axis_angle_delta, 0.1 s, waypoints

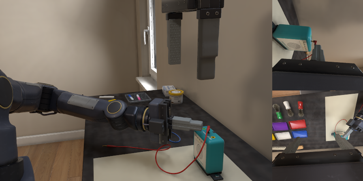R 445 8 316, 0 0 -100, 0 100 0, 110. L 546 193 120, 82 -57 0, 0 0 100, 0. Camera 310 -333 379, 16 95 -28, 98 -18 -5

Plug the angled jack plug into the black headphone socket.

right position: 0.0 0.0 0.0; rotation: 0.67 -0.75 -0.01 0.1
left position: 0.0 0.0 1.0; rotation: -0.14 0.84 0.53 0.3
